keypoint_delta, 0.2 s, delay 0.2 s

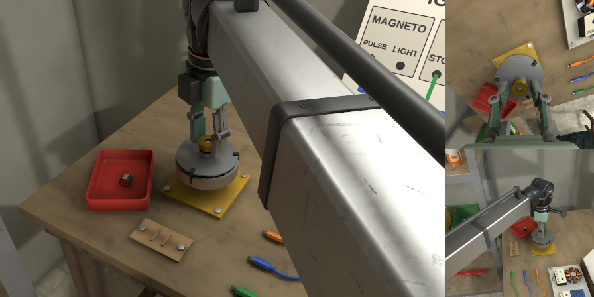R -5 378 492, 0 100 0, 65 0 -76, 42. Base. Camera 481, 3 62 78, 100 -5 0

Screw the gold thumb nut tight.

R500500500478500453521500548
